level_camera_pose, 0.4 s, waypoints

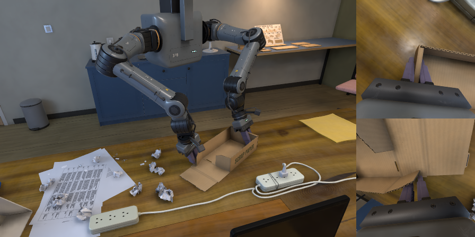R 42 595 784, 22 95 22, -67 31 -67, 14. L 315 596 899, 34 88 -33, -71 0 -71, 13. Base. Camera 624, -2 45 89, 100 4 0
R510649446522595522433531433014 L579649475534588467429500429013 B500500500

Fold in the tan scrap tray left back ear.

R527650447518597518431525432014 L579651475534588466429500429000
